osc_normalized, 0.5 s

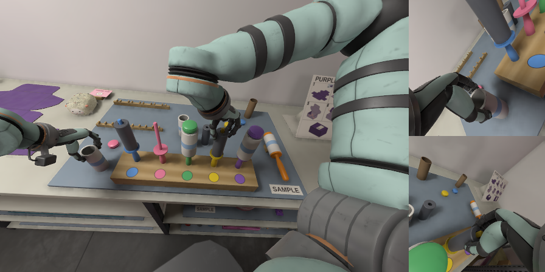R 365 -234 1038, -1 0 -100, 0 -100 0, 29, tips 13 18 104, 18 59 105, 3 59 105. L 556 112 920, 0 0 -100, -71 71 0, 39, tips 13 -11 105, 18 -63 106, 3 -63 105. Base. Head -29 37. Camera 172 -43 1305, 56 -39 -73, -48 -87 10

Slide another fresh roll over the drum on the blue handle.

[-0.001, -0.002, 0.006, 0.000, 0.000, 0.000, 0.24, -0.006, -0.074, 0.012, 0.003, 0.054, 0.008, -0.002, 0.034, 0.006, -0.002, -0.002, 0.272, 0.000, 0.000, 0.000, 0.39, 0.000, 0.000, 0.000, 0.000, 0.000, 0.000, 0.000, 0.000, 0.000, 0.000, 0.000, 0.000, 0.000, 0.000]
